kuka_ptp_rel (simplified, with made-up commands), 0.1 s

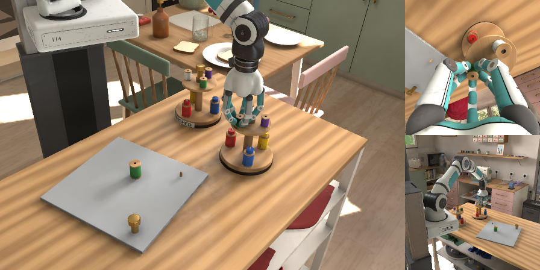R joints -28 50 73 0 57 7, 639 315 156, 0 0 -100, 93 37 0, 22, tips 0 -18 147, 18 -6 147, 11 16 147, -11 16 147, -19 -6 146. Torso joints 724. Base. Camera 1370 -234 754, -69 41 -59, 48 88 5

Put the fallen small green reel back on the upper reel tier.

PTP_REL {A1 0.02, A2 -0.09, A3 0.00, A4 0.00, A5 0.08, A6 -0.02}
GRIP(28.8)
SET_thumb({thumb_x 0.0, thumb_y -4.6, thumb_z 0.6})
SET_index({index_x 4.6, index_y -2.0, index_z 0.7})
SET_middle({middle_x 2.3, middle_y 3.2, middle_z 0.9})
SET_ring({ring_x -2.0, ring_y 3.1, ring_z 0.8})
SET_little({little_x -4.6, little_y -1.0, little_z 0.7})
